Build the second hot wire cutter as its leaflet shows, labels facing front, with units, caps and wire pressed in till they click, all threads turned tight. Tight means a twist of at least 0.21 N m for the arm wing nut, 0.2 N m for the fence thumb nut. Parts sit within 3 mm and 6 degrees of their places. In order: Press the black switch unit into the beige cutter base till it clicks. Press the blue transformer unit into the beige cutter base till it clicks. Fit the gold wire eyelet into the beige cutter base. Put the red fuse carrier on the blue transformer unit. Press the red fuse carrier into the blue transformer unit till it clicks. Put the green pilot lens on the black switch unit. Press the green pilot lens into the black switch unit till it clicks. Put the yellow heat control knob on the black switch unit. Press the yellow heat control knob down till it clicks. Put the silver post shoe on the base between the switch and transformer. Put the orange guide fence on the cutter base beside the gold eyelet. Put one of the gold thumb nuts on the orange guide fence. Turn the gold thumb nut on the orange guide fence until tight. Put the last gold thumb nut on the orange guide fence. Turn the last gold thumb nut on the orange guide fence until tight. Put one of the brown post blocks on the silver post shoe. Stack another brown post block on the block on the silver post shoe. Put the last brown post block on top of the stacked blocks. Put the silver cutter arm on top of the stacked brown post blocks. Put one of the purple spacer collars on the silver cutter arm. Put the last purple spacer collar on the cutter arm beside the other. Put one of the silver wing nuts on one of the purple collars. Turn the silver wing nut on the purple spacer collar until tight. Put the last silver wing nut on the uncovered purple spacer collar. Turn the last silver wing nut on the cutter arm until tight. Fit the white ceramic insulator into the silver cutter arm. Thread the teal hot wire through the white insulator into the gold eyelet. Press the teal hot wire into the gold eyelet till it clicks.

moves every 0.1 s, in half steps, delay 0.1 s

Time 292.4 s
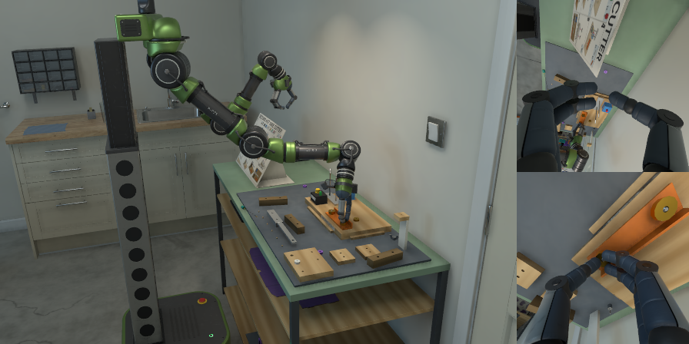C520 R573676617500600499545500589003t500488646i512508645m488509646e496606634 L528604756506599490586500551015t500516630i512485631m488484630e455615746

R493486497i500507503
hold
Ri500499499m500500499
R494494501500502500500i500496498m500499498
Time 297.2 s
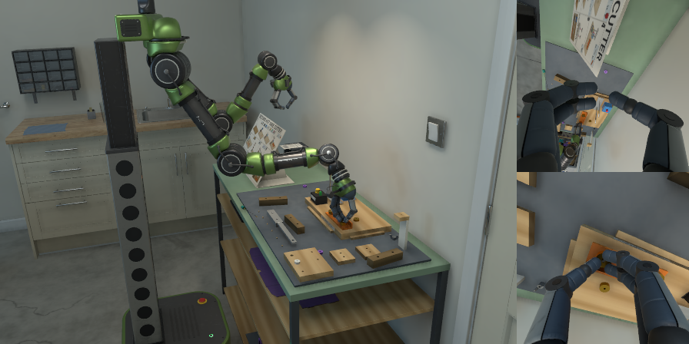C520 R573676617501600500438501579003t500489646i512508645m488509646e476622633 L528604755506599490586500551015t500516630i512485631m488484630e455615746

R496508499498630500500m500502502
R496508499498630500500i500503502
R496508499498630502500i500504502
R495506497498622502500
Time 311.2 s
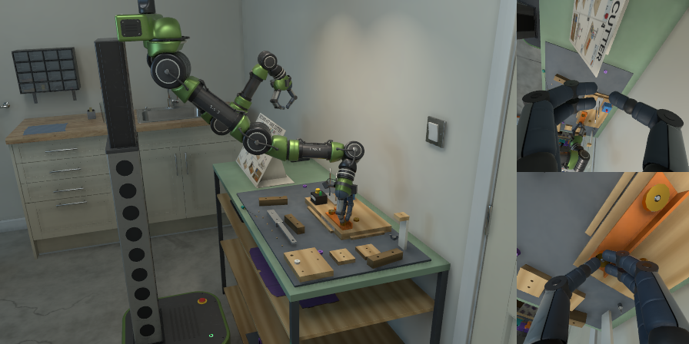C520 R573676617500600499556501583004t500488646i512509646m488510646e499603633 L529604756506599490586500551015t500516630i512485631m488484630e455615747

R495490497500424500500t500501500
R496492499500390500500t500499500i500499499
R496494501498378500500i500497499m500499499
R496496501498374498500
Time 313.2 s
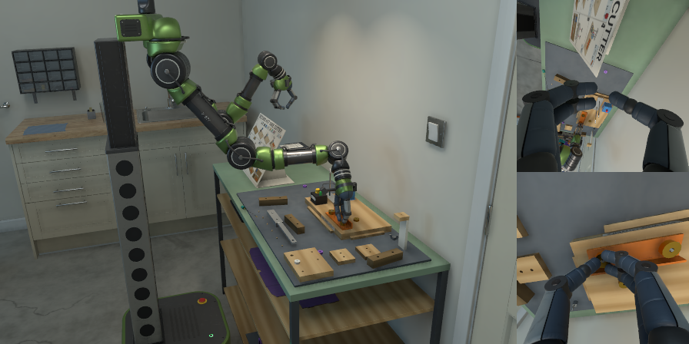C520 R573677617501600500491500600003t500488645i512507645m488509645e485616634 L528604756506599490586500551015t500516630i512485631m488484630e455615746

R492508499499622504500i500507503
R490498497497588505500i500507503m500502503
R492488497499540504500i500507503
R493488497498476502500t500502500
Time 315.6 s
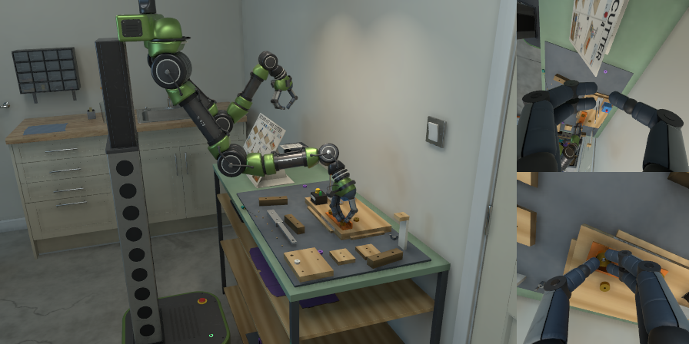C520 R574676617501600499431501573012t500485646i512514647m488514647e474624633 L529604755506599490586500551015t500516630i512485631m488484630e456615746

Rt500497500
Ri500499500
hold
hold
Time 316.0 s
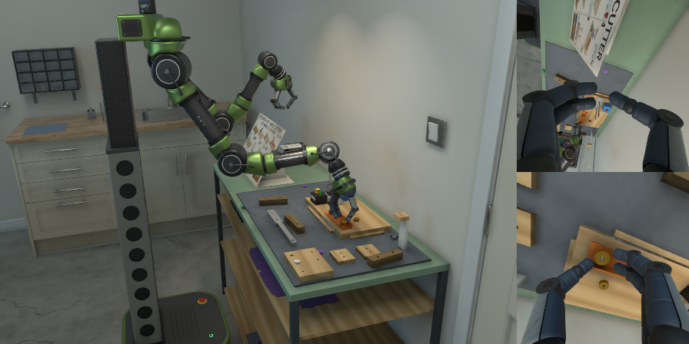C520 R573674617500600500432500573028t500478645i512523647m488522647e475623633 L529604755506599490586500551015t500516630i512485631m488484630e455615746

R498510500i500499500
R498520500
R498526500
R500526500t500504500i500495500m500494500
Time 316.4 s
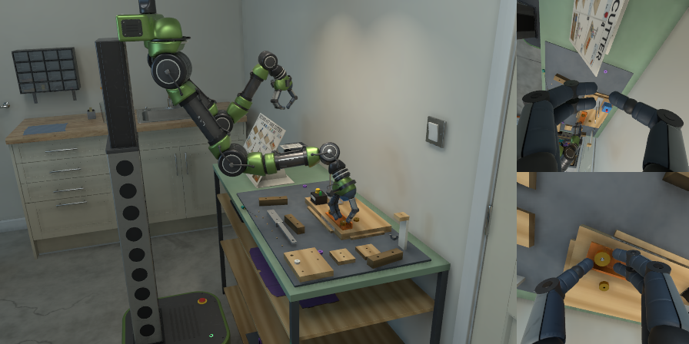C520 R573676617500600500432499573028t500477645i512522647m488522647e475623633 L529604755506599490586500551015t500516630i512485631m488484630e455615746

R500518500t500505500i500494500
Rm500494500
Rt500499500i500494500m500493500
Ri500494500m500496500
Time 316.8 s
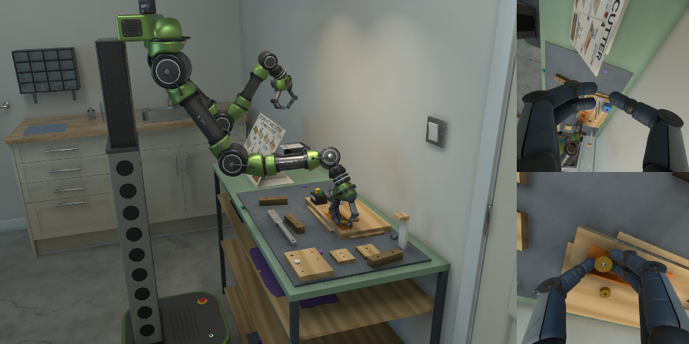C520 R574680616500600500432500573020t500480646i512517647m488517647e475623633 L529604755506599490586500551015t500516630i512485631m488484630e455615746

Rt500507498i500495498m500494498
Rt500520492i500488494m500487494
Rt500531485i500481490m500479490
Rt500532483i500478489m500477489
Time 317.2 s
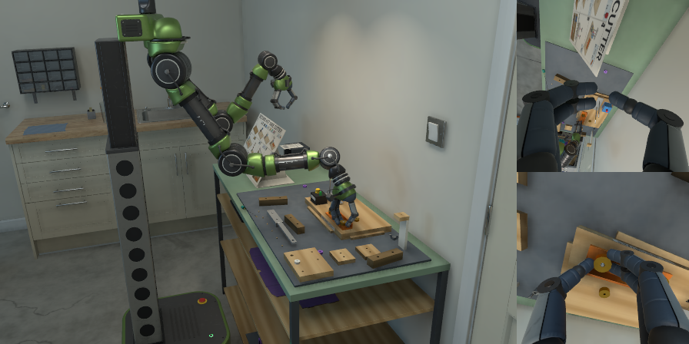C520 R573680617500600500432500573017t500480645i512514647m488515647e475623633 L529604755506599490586500551015t500516630i512485631m488484630e455615746

R498498502498508500500t500528486i500480491m500478490
R498498502498518498500t500528486
R498498502498534498500t500529485i500479490m500476489
R498498502500544498500
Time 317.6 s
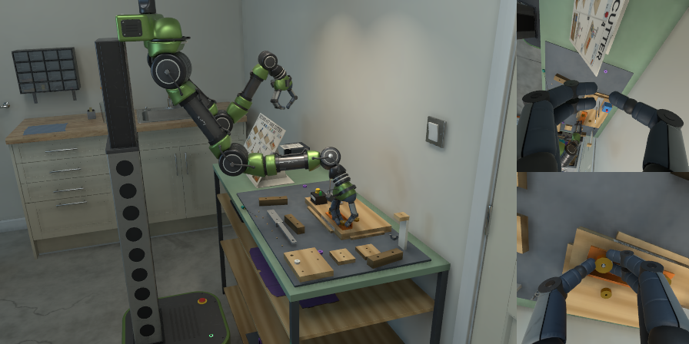C520 R573680616500600500435500576015t500483644i512513646m488515647e475623633 L529604755506599490586500551015t500516630i512485631m488484630e455615746

R498498502500552500500m500476488
R498498500500552500500
R498498500498546500500
R500498502498536500500i500482491m500474488
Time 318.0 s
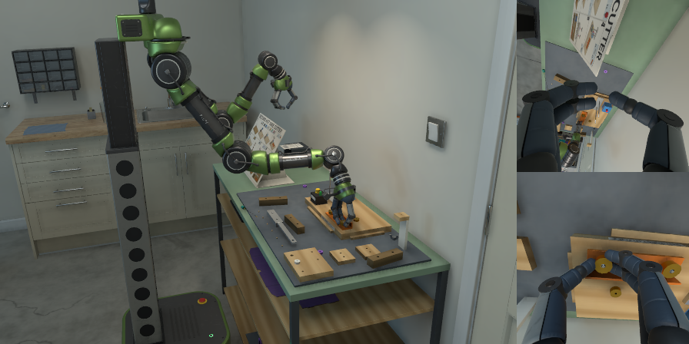C520 R573680616500600500459500591013t500483644i512511645m488516646e479620634 L529604755506599490586500551015t500516630i512485631m488484630e455615746

R498496502498522500500
hold
hold
hold
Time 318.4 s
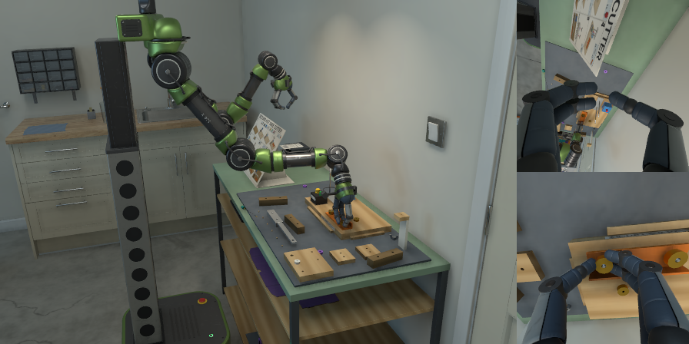C520 R573680616500600500473500596013t500483644i512511645m488516646e482618634 L529604755506599490586500551015t500516630i512485631m488484630e455615746

Rt500515494i500491496m500487495
Rt500501500i500499500m500499500
Rt500499500i500502500m500501500
R500498502t500497500i500503500m500502500
Rt500497500i500504500m500503500
hold
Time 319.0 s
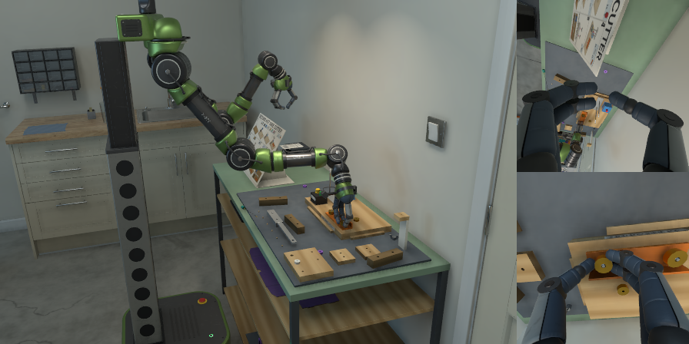C520 R573680616500600500473500596018t500481645i512513646m488518647e482618634 L529604755506599490586500551015t500516630i512485631m488484630e455615746

Rm500503500
Rt500501499
R496498501500492500500i500500499m500502500
R496498501500474500500
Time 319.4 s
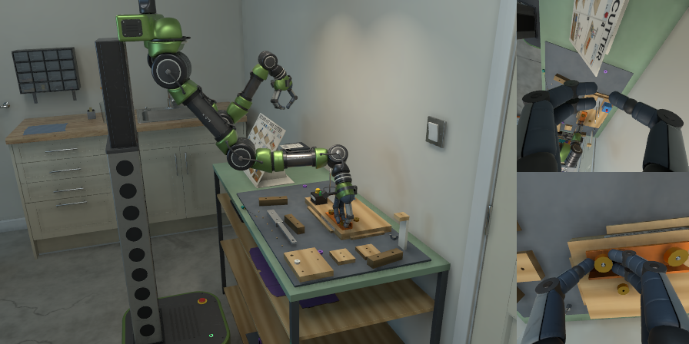C520 R573680617500600500474500596022t500479644i512516646m488520646e482618634 L529604755506599490586500551015t500516630i512485631m488484630e455615746

R498498500500458500500t500501500
R498498500500448500500
R498498500500446498500
R498498500500446498500m500499500
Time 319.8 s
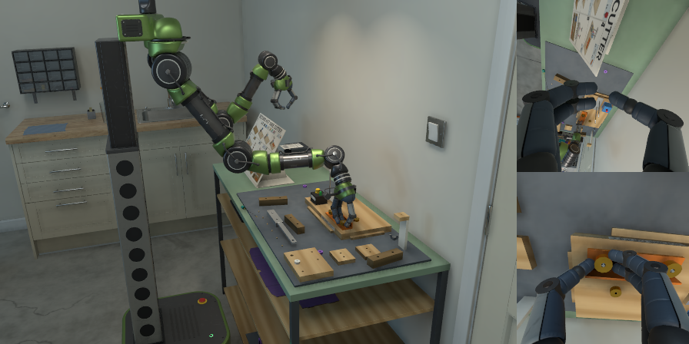C520 R573680617499600500451500587021t500480644i512516645m488521646e479620634 L529604755506599490586500551015t500516630i512485631m488484630e455615746

R498498500500456498500t500497501i500499501m500496500
hold
R498498500500490500500i500503501m500496500
Ri500503501m500496501
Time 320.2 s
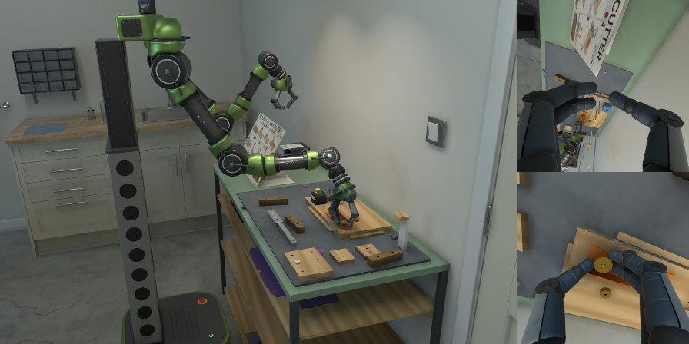C520 R574680616500600499432500573022t500478645i512516646m488518646e475623633 L529604755506599490586500551015t500516630i512485631m488484630e455615746

Rm500496500
Rt500504499i500496499m500497499
Rt500516494i500487495m500488495
Rt500522491i500482493m500484493
R498498500500504500500t500518493i500486495
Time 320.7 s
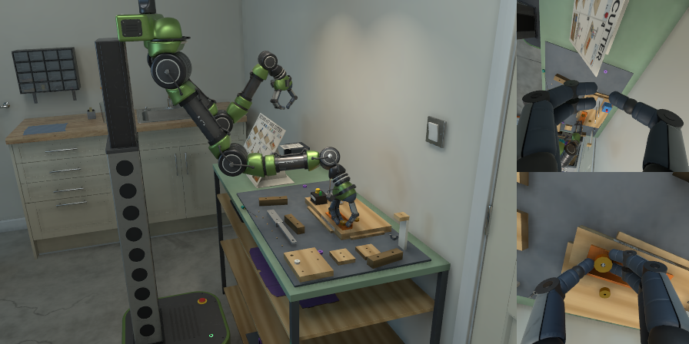C520 R573680617500600500432500573018t500480644i512515646m488516646e475623633 L529604755506599490586500551015t500516630i512485631m488484630e455615746

R498496500500514500500t500517493m500484493
R498496502500526500500
R498496502500540498500
R498496500500548498500t500518492i500487495m500483493
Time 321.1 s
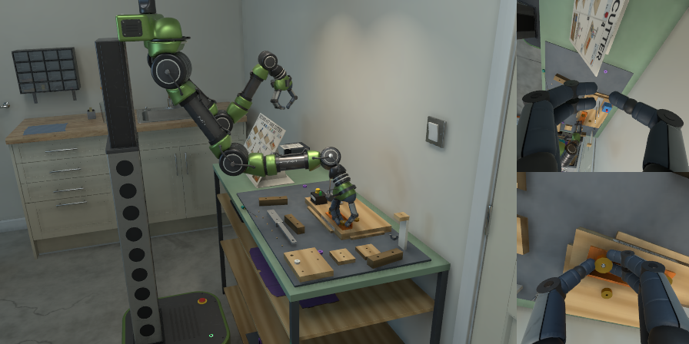C520 R573680616499600500437500578016t500482644i512514645m488515646e476622633 L529604755506599490586500551015t500516630i512485631m488484630e455615746

R498496500500552498500t500521490i500485494m500480491
R498496500500550500500t500524489i500484493m500477490
R500496500498542500500t500524488m500476489
R500496500498528500500i500485493
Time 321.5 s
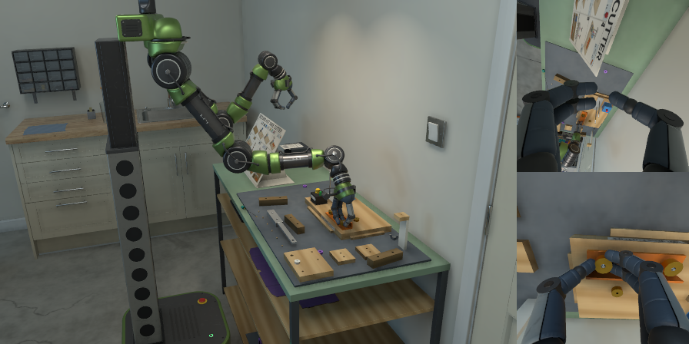C520 R573680616500600500462500592014t500483643i512511645m488516646e480620634 L529604755506599490586500551015t500516630i512485631m488484630e455615746

hold
R500496502500506500500
hold
hold
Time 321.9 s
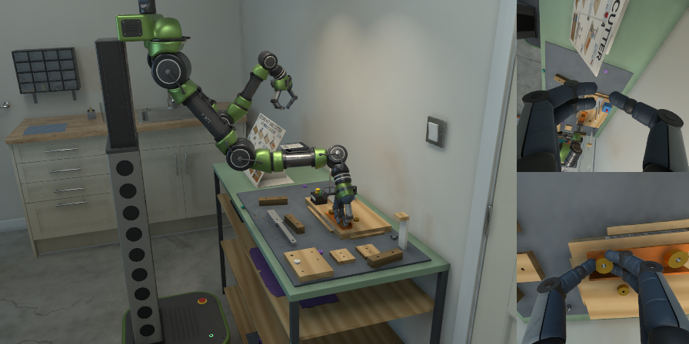C520 R573680616500600500473500596013t500483643i512511645m488516646e482618634 L529604755506599490586500551015t500516630i512485631m488484630e455615746

Rt500518492i500488495m500481492
Rt500506498i500496499m500493498
Rt500499500i500501500m500501500
Rt500498500i500502500m500502500
Rt500498500i500502500m500502500
hold
R498498500500498500500
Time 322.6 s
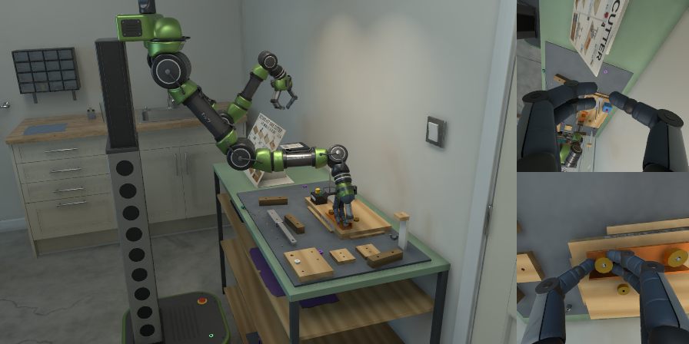C520 R573680616500600500474500596019t500481643i512514645m488518646e482618634 L529604755506599490586500551015t500516630i512485631m488484630e455615746

R498498500500482500500i500500499
R498498502500466500500
R498498502500452498500i500499499
R498498502500448498500
